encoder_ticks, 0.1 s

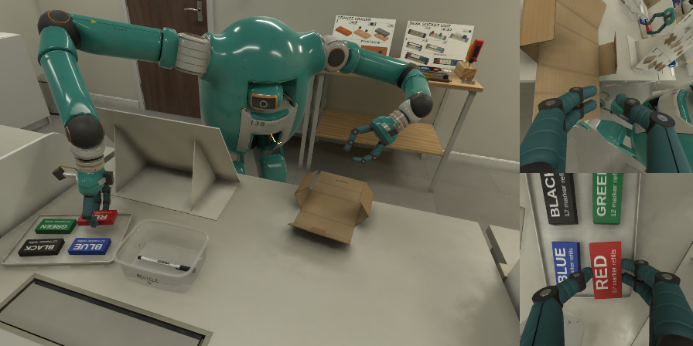R joints 116 115 -124 112 -94 60 33, 343 -539 801, -2 -13 -99, -98 22 -1, 37, tips 0 -27 145, 12 27 146, -12 27 146. L joints 22 78 -6 123 -59 64 -97, 349 198 877, -7 -79 -61, -56 -48 68, 26, tips 0 22 146, 12 -21 146, -12 -21 146. Torso joints 414. Base. Camera 1037 -358 1345, -78 29 -56, 32 95 4
3365,3351,636,3327,981,2735,2425,37,0,-27,145,12,27,146,-12,27,146,2299,2936,1974,3444,1381,2774,939,26,0,22,146,12,-21,146,-12,-21,146,414,0,0,2048

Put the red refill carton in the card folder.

3384,3388,687,3343,998,2809,2405,22,0,-17,142,12,18,145,-12,19,144,2300,2936,1973,3444,1380,2774,940,26,0,22,146,12,-21,147,-12,-22,147,414,0,0,2048
